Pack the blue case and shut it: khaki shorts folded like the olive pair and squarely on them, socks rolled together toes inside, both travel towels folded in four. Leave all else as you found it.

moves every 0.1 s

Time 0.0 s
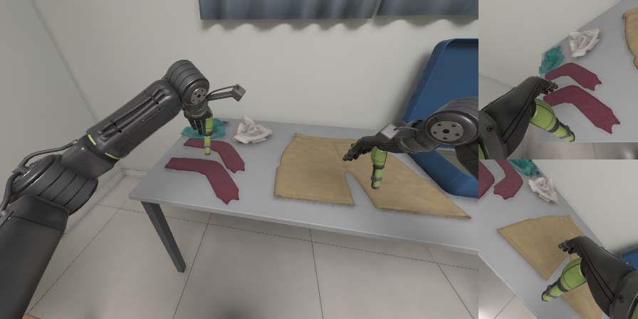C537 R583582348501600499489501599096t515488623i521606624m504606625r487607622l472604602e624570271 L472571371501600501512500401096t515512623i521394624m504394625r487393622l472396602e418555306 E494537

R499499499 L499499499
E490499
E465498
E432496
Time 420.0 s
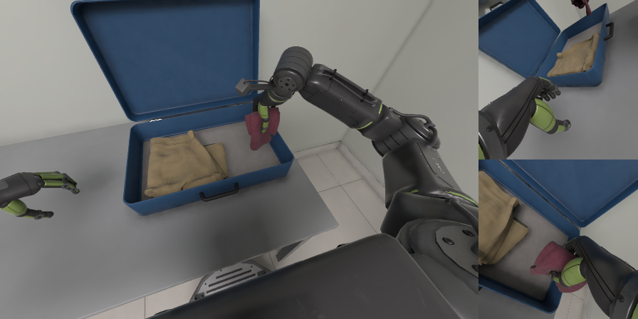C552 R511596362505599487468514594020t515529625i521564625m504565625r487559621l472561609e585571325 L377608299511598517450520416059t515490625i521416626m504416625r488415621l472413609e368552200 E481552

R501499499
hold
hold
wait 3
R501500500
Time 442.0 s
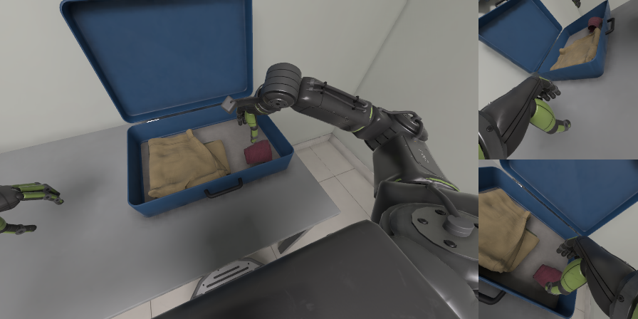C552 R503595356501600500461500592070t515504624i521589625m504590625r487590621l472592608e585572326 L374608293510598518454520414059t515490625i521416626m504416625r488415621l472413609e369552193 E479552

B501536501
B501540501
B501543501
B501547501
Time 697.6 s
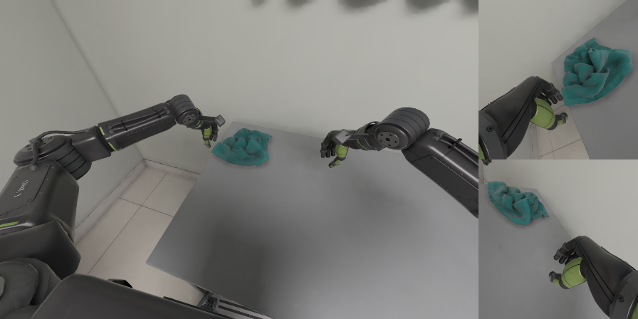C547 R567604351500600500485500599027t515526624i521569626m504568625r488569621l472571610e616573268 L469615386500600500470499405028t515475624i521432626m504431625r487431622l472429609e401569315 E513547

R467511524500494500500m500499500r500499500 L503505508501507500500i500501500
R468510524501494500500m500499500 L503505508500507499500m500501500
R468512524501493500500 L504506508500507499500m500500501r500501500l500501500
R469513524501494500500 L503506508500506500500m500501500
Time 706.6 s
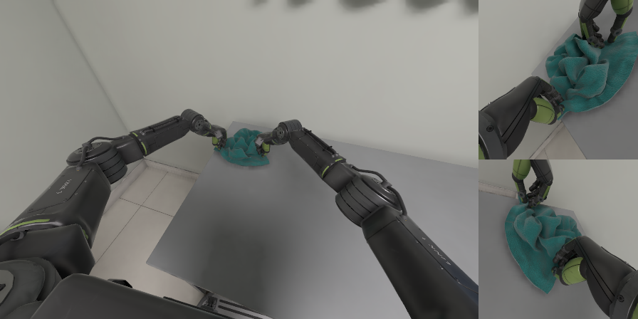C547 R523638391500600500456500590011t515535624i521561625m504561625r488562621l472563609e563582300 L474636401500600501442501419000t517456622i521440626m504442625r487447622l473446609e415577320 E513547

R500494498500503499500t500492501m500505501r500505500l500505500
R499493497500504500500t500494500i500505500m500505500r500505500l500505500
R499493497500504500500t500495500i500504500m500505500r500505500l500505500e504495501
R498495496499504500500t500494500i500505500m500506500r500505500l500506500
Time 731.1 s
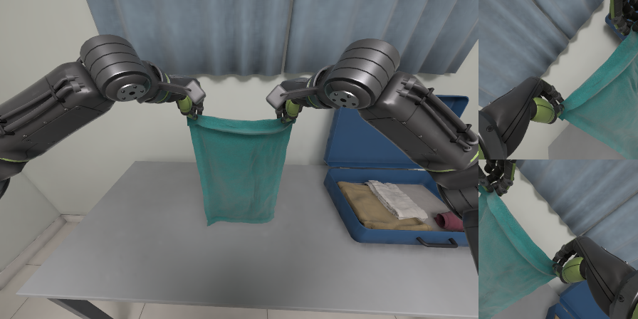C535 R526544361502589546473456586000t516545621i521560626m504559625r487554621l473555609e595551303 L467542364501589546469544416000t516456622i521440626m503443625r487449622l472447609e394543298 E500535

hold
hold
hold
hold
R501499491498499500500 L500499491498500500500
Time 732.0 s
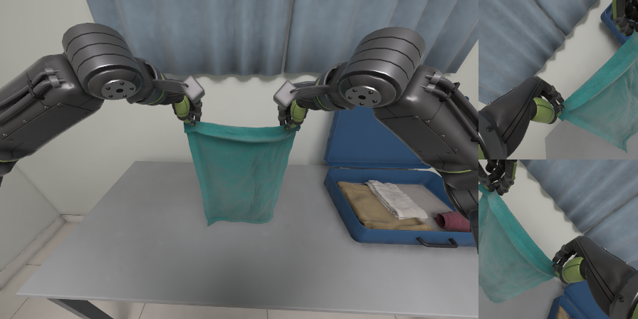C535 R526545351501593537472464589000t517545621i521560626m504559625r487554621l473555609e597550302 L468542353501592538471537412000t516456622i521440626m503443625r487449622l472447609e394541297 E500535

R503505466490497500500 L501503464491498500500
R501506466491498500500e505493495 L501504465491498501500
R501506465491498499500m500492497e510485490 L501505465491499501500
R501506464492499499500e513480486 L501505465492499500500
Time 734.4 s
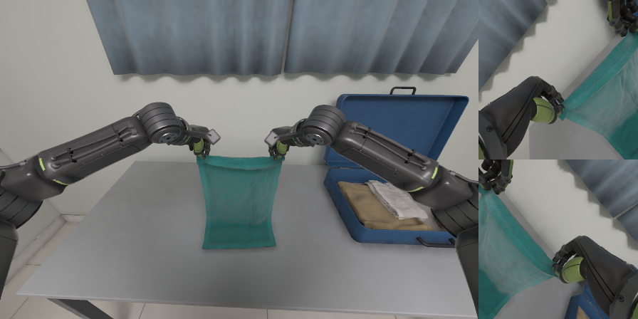C535 R527581373499597523468478592000t517545622i521560626m504558625r487554621l473555609e598563301 L468578371499597524474523406000t516456622i521440626m503443625r487449622l472447609e396557301 E500535

R500524523 L499525523500500500500e506510504
R500524523500500500500 L500525523
R499523523 L500524524
R500524524499501500500 L499526524500500500500
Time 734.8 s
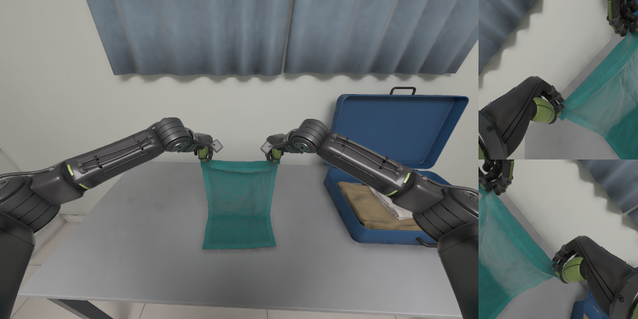C535 R527593383499597523468478592000t517545622i521560626m504558625r487554621l473555609e594568303 L468590382499597523473522406000t516456622i521440626m503443625r487449622l472447609e400562303 E500535

R500524524e485508508 L500525523499500500500
R500525523e486507507 L500525523
R500525522500500500500 L500525523
R499525522499500500500 L499526522500500500500
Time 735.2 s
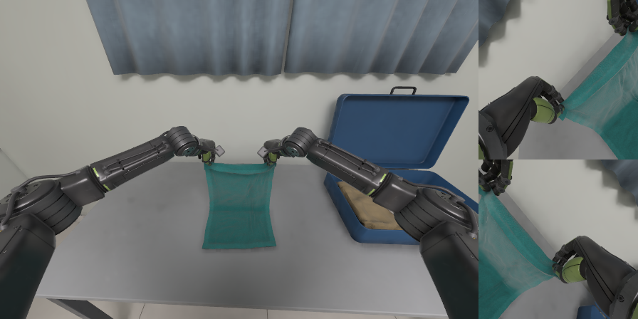C535 R527604394500598522468479592000t517545622i521560626m504558625r487554621l473555609e588571306 L468601393499598522473521406000t516456622i521440626m503443625r487449622l472447609e406566306 E500535

R499527521 L499527521499500500500
R499527520498500501500 L500528520497500499500
R500526519496500501500 L500527518496500499500
R500522515496500500500 L500523514496500500500
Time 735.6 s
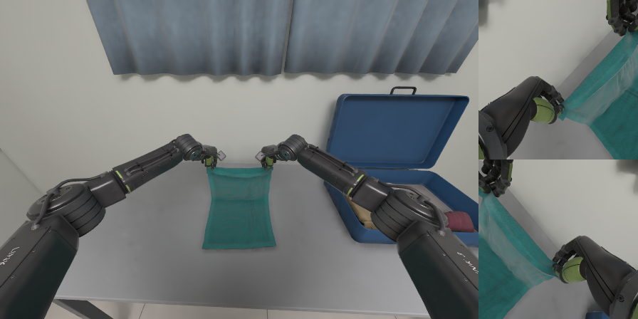C535 R526616403499599517468484593000t517545622i521560626m504558625r487554621l473555609e579575309 L467614402500599517473516405000t516456622i521440626m503443625r487449622l472447609e415571309 E500535

R500515509497500500500 L500516509497500500500
R500507503 L500507503
hold
hold
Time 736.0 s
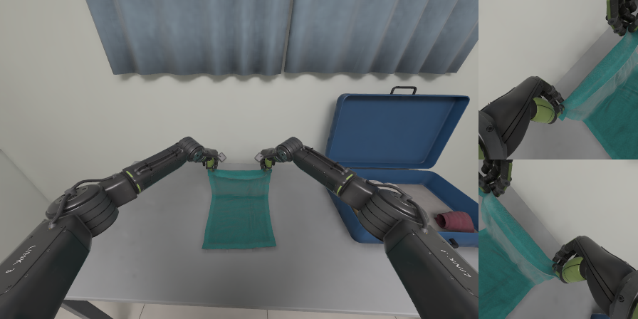C535 R526621405499599514468486594000t517545622i521560626m504558625r487554621l473555609e574576310 L467619404500599514473514405000t516456622i521440626m503443625r487449622l472447609e419573310 E500535

hold
L500499499
hold
hold
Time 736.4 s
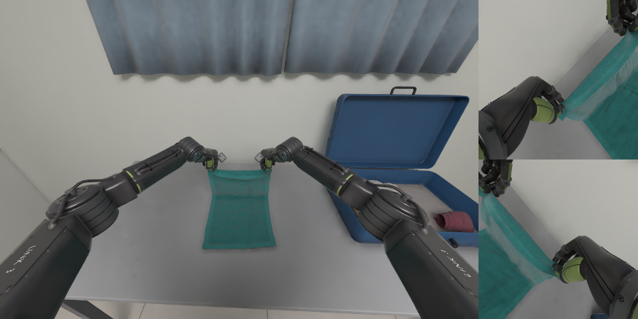C535 R526621405499599514468486594000t517545622i521560626m504558625r487554621l473555609e574576310 L467619405500599514473514405000t516456622i521440626m503443625r487449622l472447609e419573310 E500535

R499498498
hold
hold
hold
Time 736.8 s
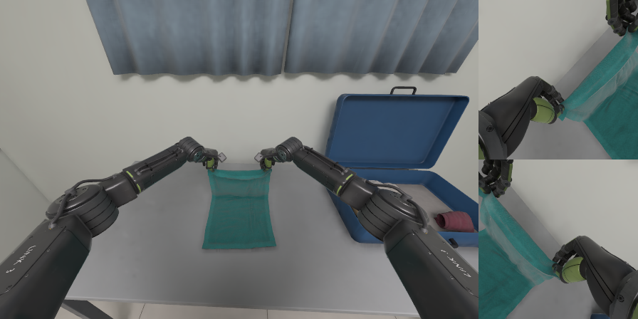C535 R526621405499599514468486594000t517545622i521560626m504558625r487554621l473555609e574576310 L467619405500599514473514405000t516456622i521440626m503443625r487449622l472447609e419573310 E500535

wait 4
E500502
E500516
E500537
E500552
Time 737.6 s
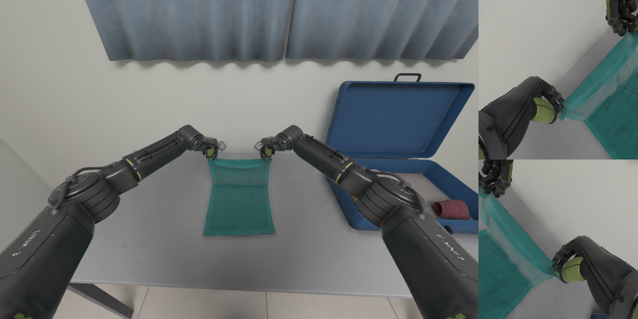C540 R526620406499599514468486594000t517545622i521560626m504558625r487554621l473555609e574574311 L467617405500599514473514405000t516456622i521440626m503443625r487449622l472447609e419571311 E500540

E500548
hold
hold
hold
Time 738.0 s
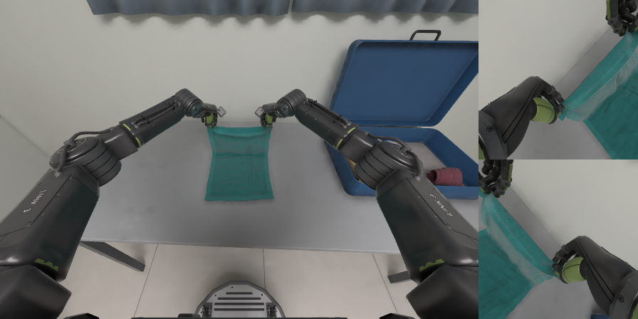C548 R526617408499599514468486594000t517545622i521560626m504558625r487554621l473555609e574572312 L467615407500599514473514405000t516456622i521440626m503443625r487449622l472447609e419569312 E500548

hold
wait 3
R500503494498500500500 L499503494498500500500
R499508489497500499500 L498508489497500500500e498501500
R499514484495500499500 L497514484496499500500e494502498
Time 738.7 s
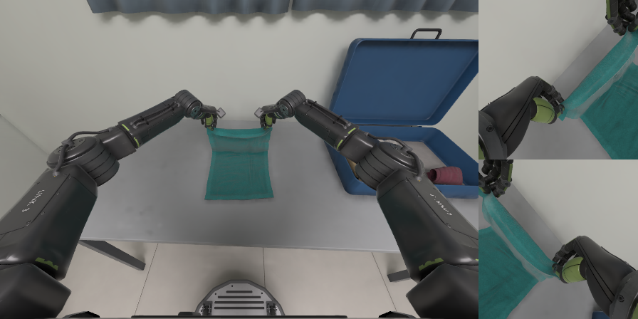C548 R525620405500599511468489594000t517545622i521560626m504558625r487554621l473555609e575573312 L467618404500599511474511404000t516456622i521440626m503443625r487449622l472447609e418569311 E500548

R500518479494500500500 L497517480494499500500
R500519477494500500500 L498519476493500500500
R500518476494500500500 L499519476494500500500
R500518476494500500500e508506495 L500519476495500500500
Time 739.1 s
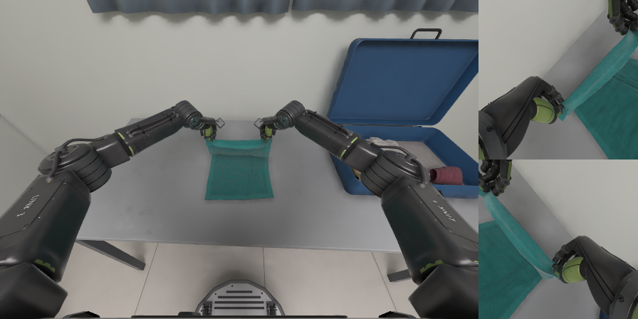C548 R526627396500600503468497595000t517544622i521560626m504558625r487554621l473555609e579577310 L466625396500600503474503403000t516456622i521440626m503443625r487449622l472447609e413572309 E500548

R500518475495500500500 L500518475495500501500
R500517475496500500500 L500517474495500500500
R500517474496500500500 L500516475496500500500
R501516474495500499500 L500516474496500500500
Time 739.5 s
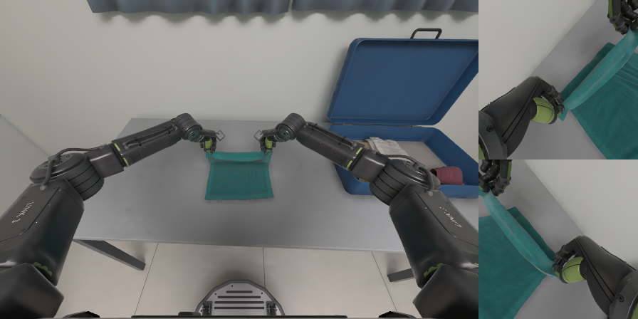C548 R526636384500600496468504595000t517544622i521560626m504558625r487554621l473555609e584580306 L466634384500600496474496403000t516456622i521440626m503443625r487449622l472447609e408576306 E500548

R500516474495500500500 L500515473495500500500
R500514474496500500500 L500514473495500500500
R501514473496500500500 L500514474496500500500
R501513473496500500500t502520490 L501513473496500500500e491505492
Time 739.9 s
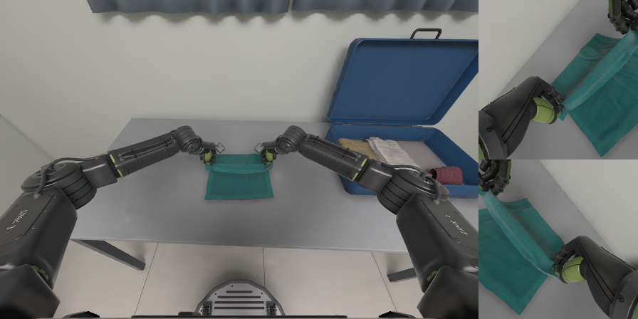C548 R526643373500599490468510594000t517544622i521559625m504558625r487554621l473555609e588583303 L466641372500599490474490404000t516456622i521440626m503443625r487449622l472447609e404579303 E500548

R500512473496500500500 L500512473496500500500e492502494
R500509477497499500500 L500509477
R500506484498499500500 L500506483498500500500
R501503492 L501503491
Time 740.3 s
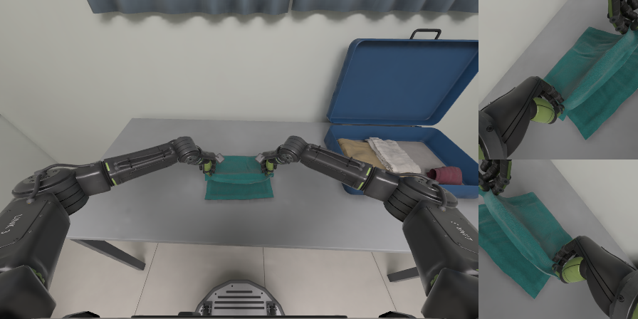C548 R526647365500599486467513594000t517544622i521559625m504558625r487554621l473555609e592586299 L466645364500599486474486404000t516456622i521440626m503443625r487449622l472447609e401581300 E500548

R500500497 L500500497
hold
hold
hold
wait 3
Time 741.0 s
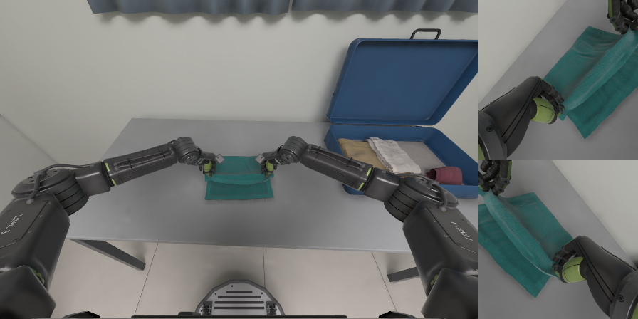C548 R526647365500599486467514594000t517544622i521559625m504558625r487554621l473555609e592586299 L466645364500599486474486404000t516456622i521440626m503443625r487449622l472447609e401581300 E500548

R500500497498501500500 L499500497498500500500
R500502495496501500500 L500501495496501500500
R500504493494500500500 L500504493494501500500
R500507492492500500500 L500507492492500499500
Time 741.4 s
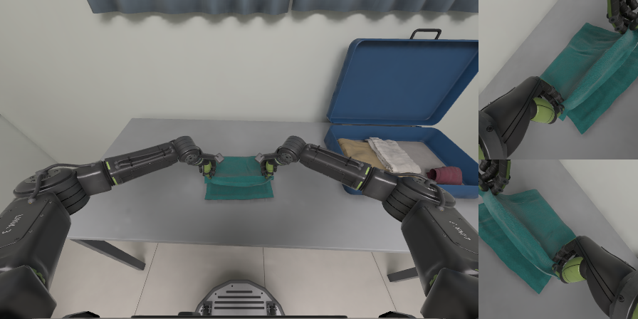C548 R526649363500598479468520593000t517544622i521559625m504558625r487554621l473555609e591586300 L466647362500598479474480406000t516456622i521440626m503443625r487449622l472447609e401581300 E500548

R500508492492500499500 L500508492492500499500
R500509492492500499500e494499504 L501509492493500500500
R500509493493500500500r500499500 L501510493493500500500
R500510495494500500500 L500510494494500500500
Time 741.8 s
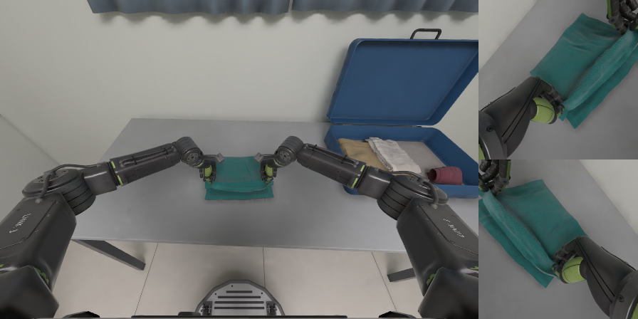C548 R526653359501595468468531590000t517544622i521559625m504558625r487553621l473555609e589586301 L466651359501595468473469409000t516456622i521440626m503443625r487449622l472447609e403582301 E500548

R501511498497500500500 L500510498
R500510501501500500500 L500510502501500500500
R500510503505500500500 L500510503504500500500
R500509504507500500500 L499509504507500500500
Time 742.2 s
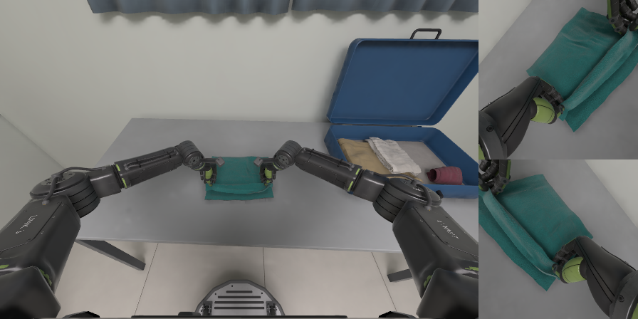C548 R526658360501596471468528591000t517544622i521559625m504558625r487553621l473555609e588588300 L467656360501595470473472408000t516456622i521440626m503443625r487449622l472447609e405584301 E500548

R500506503507500500500 L500507503507500500500
R500503502506500500500 L500503502506500500500
R500501500504500500500 L500501500504500500500
hold
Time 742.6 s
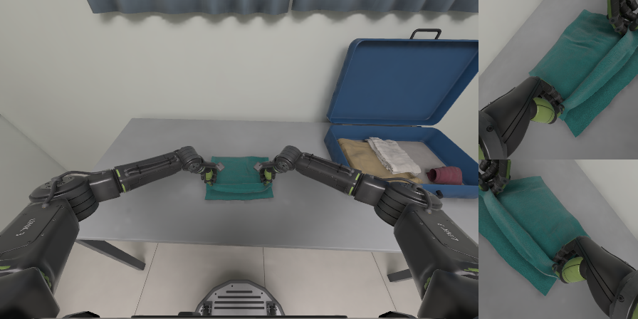C548 R526660362501597477468522592000t517544622i521559625m504558625r487553621l473555609e588590299 L466658361501597477473478406000t516456622i521440626m503443625r487449622l472447609e404586300 E500548

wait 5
L500500499
hold
hold
hold
Rt501518491 Lt501483493i499515495m501507497
Rt501517493i499486495 Lt501486494i499514495m501506497
Rt501515494i499487496m501495498r500501500 Lt501488496i499513496m501506498r500499500
Rt500506498i499492497m500497499r500503501l500502500 Lt500496498i500508497m501503498r500496500l500497500
Rt498493501i499499499m500502500r500507501l500507500 Lt499507501i500501499m501498499r500491500l499492500
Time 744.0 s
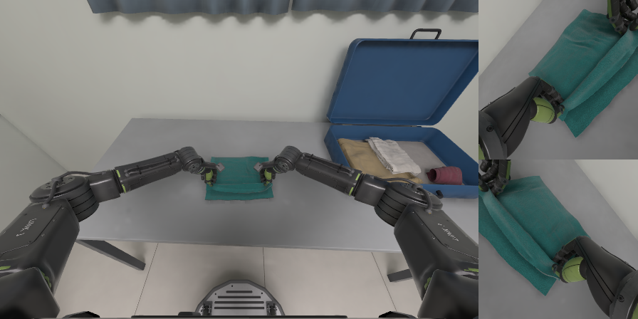C548 R526660362501597477468522592000t517544622i521560626m504558625r487555622l473556609e589590299 L466658361501597477473478406001t516457622i521440626m504442626r487446622l472445609e404586299 E500548

Rt498489502i500501499m500503500r500508500 L500498499t499511502i500499499m500497499r500491500l501493500
Rt498488502i500502500l500506500 Lt498511502m500497500l500493500
L500498499t499507501i500498500
R500498499t500495500i500504500m500503500r500504500l500505500 Lt500505500i500496500m500496500r500496500l500495500
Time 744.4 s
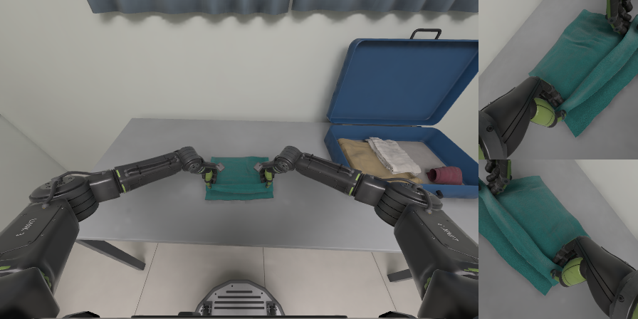C548 R526660362501597477468522592014t514532624i521561625m504561625r487562621l473563609e589590299 L466658361501597477473478406014t515468624i521439625m504439625r487439622l472437609e404586299 E500548

Ri500503500m500503500
Rl500502500 L500498499t500501500
hold
R500498499t500496500i500504500m500504500r500503500l500503500 L500498499t500503500i500496500m500496500r500496500l500496500
R500497499 L500498498
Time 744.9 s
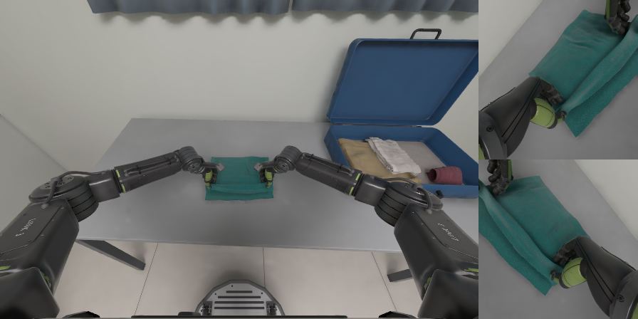C548 R526660362501597477468522592021t515529624i521565625m504565625r487566621l473567609e589590299 L466658361501597477473478406021t515471624i521435625m504435625r487434622l473433609e404586299 E500548

R500496498t500494500i500506500m500506500r500506500l500506500 L500496498t500506500i500494500m500494500r500494500l500494500
R500495498l500505500 L500495498t500505500
R500494498t500496500i500504500m500504500r501504500l500504500 L500494498t500505500i500496500m500496500r500496500l500496500
R500493498 L500493498
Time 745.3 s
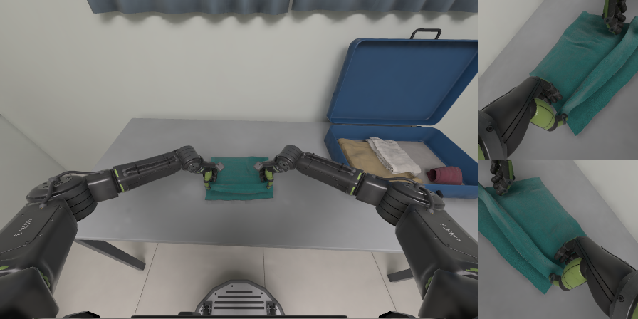C548 R526658361501597477468522592033t515523624i521571625m504571625r487572622l473574609e589589299 L466656360501597477473478406033t515477624i521429625m504429625r487428622l473427609e403585299 E500548

R501490499r500501500l500501500 L499490498
R502486500 L499486497
R502482500 L498483496e495491501
R502480499 L498480495e494489501
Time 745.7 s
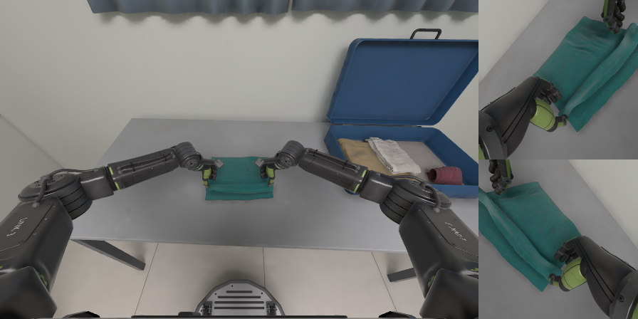C548 R527653362501597478468522592035t514522624i521572625m504572625r487573622l473574609e591587299 L466651360501597478474479406036t515479624i521428625m504427625r487427622l473425609e401583299 E500548

R502479500501498501500 L497479494501499500500e492490499
R502479501503493501500 L497479493503497501500
R502478501505489501500 L497479489505496501500
R502477503507487502500 L497478485507495501500
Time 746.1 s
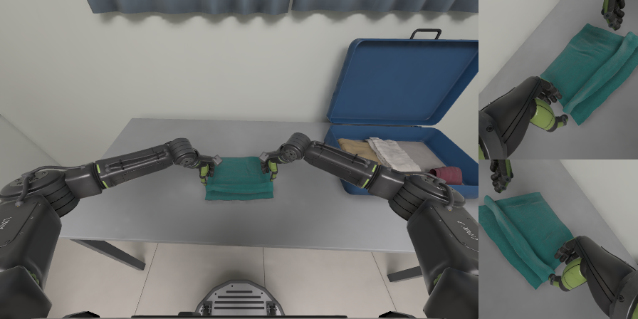C548 R528644362502598482460517590035t514522624i521572625m504572625r487573622l473574609e594584299 L465642357501598482477482404036t515479624i521428625m504427625r487427622l473425609e396579297 E500548

R502475505507486502500 L497477481507495501500
R502474506507485502500e508487500 L497476477507495501500
R502472508507485502500 L496474474507495501500
R502469509507485502500 L496472471507494501500
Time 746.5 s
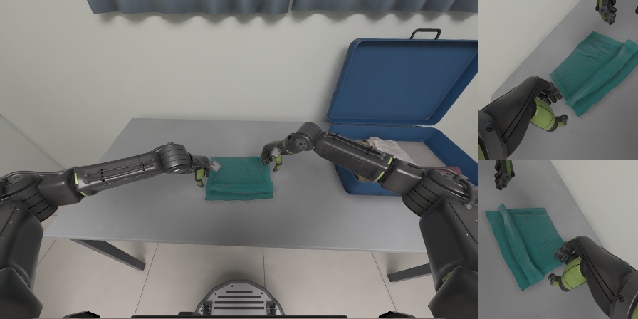C548 R528633366501600492440507580035t514522624i521572625m504572625r487573622l473574609e598578299 L463632348500600493485493401036t515479624i521428625m504427625r487427622l473425609e390577293 E500548

R502471509506487502500 L496475473506495500500
R502477507505490502500 L497480478504497500500
R501486504503494501500 L498487486502498501500
R501494501
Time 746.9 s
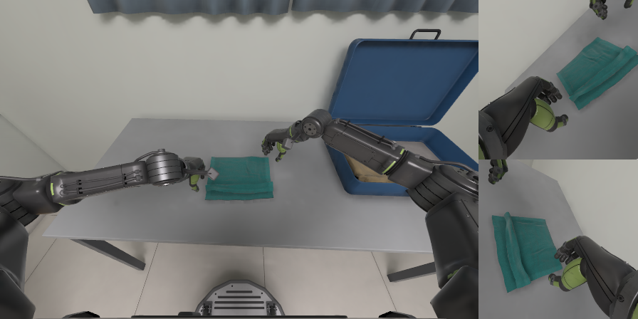C548 R529624370500600500429500570035t514522624i521572625m504572625r487573622l473574609e599575299 L462624339500600500491500400036t515479624i521428625m504427625r487427622l473425609e386575290 E500548

L501498498
R500499499
hold
R499501497501502500500 L501502503t500499500e501497503
